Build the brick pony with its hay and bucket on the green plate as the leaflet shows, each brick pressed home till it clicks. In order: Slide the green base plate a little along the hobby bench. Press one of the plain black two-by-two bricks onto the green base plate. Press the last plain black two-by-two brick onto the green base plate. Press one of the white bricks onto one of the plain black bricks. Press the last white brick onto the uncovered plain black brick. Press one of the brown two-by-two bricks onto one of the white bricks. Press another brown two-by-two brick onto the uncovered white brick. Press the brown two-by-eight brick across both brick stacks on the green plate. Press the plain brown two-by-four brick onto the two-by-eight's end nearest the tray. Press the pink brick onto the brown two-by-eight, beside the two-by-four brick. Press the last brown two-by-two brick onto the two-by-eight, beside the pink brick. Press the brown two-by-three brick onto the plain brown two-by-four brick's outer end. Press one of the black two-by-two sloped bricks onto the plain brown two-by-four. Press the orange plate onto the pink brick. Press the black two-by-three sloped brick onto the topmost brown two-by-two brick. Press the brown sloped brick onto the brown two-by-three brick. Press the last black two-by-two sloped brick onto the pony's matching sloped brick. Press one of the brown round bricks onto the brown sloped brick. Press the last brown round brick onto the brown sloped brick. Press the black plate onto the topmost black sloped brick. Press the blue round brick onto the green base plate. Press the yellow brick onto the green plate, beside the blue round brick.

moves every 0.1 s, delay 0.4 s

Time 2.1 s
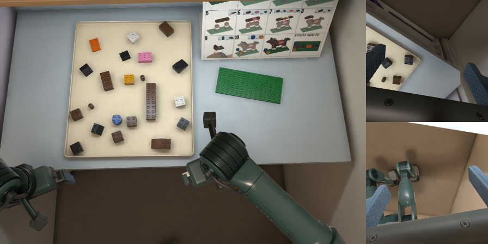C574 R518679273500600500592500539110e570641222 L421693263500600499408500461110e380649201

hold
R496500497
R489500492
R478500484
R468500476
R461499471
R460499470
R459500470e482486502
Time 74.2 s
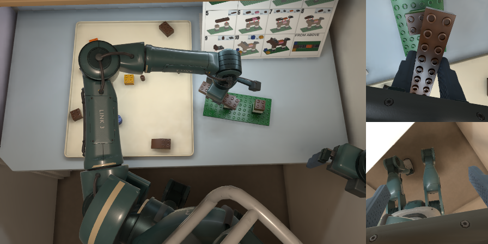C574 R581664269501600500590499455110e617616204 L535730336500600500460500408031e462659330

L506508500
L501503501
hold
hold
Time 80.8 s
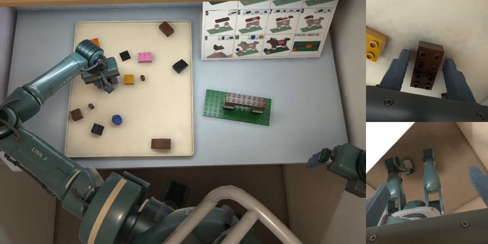C574 R581664269501600500590499455110e617615204 L436754356500600500404500471048e398674297

hold
hold
hold
L504491499500499500500
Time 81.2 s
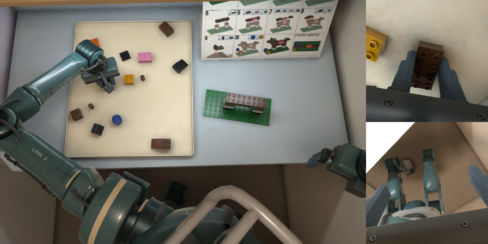C574 R581664269501600500590499455110e617615204 L436754356500600500404500471031e398674297

L511481498500497500500
L527473495500492500500
L543469492500487500500
L552472489500483500500
L556476488499481499500e520487523
L559480488499481499500e526483528
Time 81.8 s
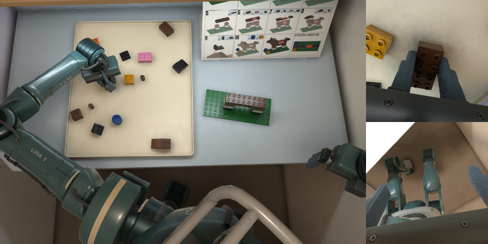C574 R581664269501600500590499455110e617615204 L440749356500600500405500468031e398673297

L559482489500481500500
L560484488500480500500
L559486488500481499500
L561487488500481499500
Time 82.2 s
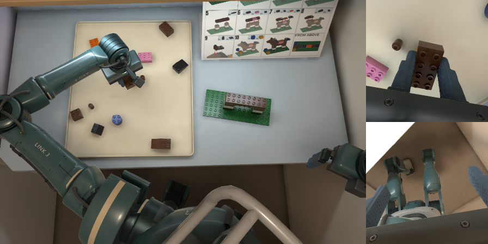C574 R581664269501600500590499455110e617615204 L460738352500600500415500448031e403670304

L561489488500480499500e546484524
L561490488500480499500
L561492489500481499500
L561494488500481499500
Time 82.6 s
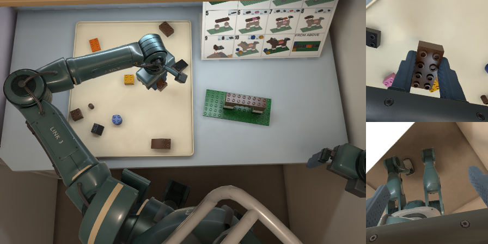C574 R581664269501600500590499455110e617615204 L488730347499600500435499424031e423662320

L561496488500481499500
L557501489500483499500e554496506
L551506490500486499500e550498502
L535509493500492499500e534504501
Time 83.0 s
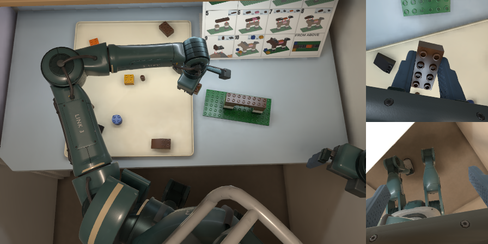C574 R581664269501600500590499455110e617615204 L515727342499600500460500408031e446657328

L518510497500497499500e518507501
L506507499e507502500
L501503500e502500500
L500500500500500500500
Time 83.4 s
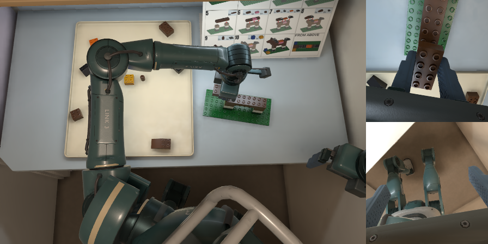C574 R582664269501600500589499455110e617615204 L538728337500600500482500402031e466657330

hold
hold
L500503501
L500506501
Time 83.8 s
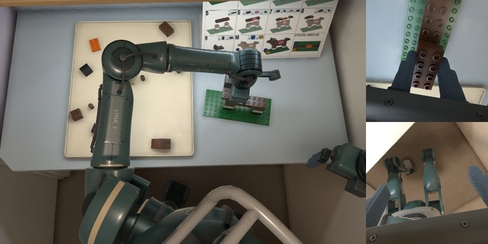C574 R581664269501600500590499455110e617615204 L541730337500600500484500401031e468658330

L500507501
L500506500
L500506500
L499506500
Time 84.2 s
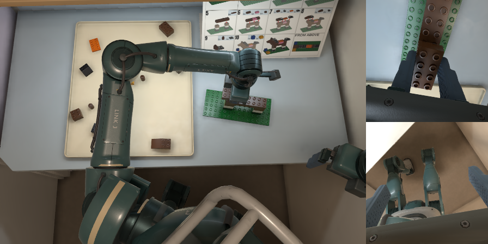C574 R581664269501600500590499455110e617615204 L541731337500600500484500401031e468659330

L499507500
L498509500500500501500
L497512500
L497515499
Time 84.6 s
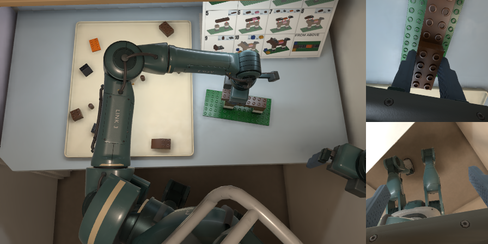C574 R581664269501600500590499455110e617615204 L541734337500600500484500401031e468660330

L496513499
L497512500
L498506500
L499501500500500500500
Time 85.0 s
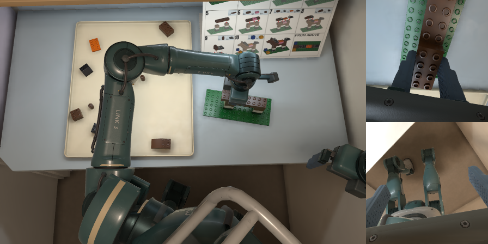C574 R581664269501600500590499455110e617615204 L541734337500600500484500401031e468660330

L500500500
hold
hold
hold
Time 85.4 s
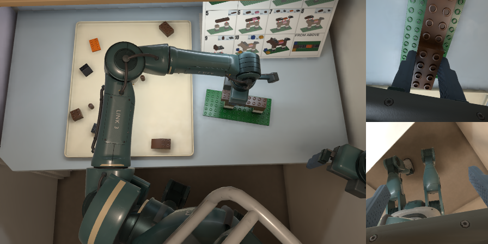C574 R581664269501600500589499455110e617615204 L541734337500600500484500401031e468660330

L500500500500500500510
L500500500500500500508
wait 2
L500498500
L499490500
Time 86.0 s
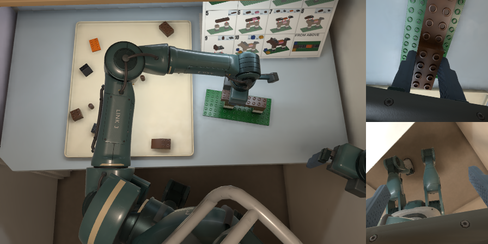C574 R581664269501600500590499455110e617615204 L541734337500600500484500401032e468660330

L495481501500499500500
L480479505500497499500
L463483511500495498509
L453497519500495498500
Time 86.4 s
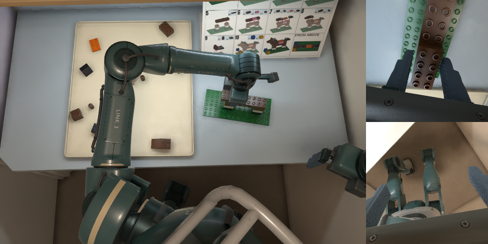C574 R581664269501600500590499455110e617615204 L541733337500600500484500401039e468659330

L451512525499497499500
L451520529499498500500e461511495
L452523531e465509493
L454523531500499500500
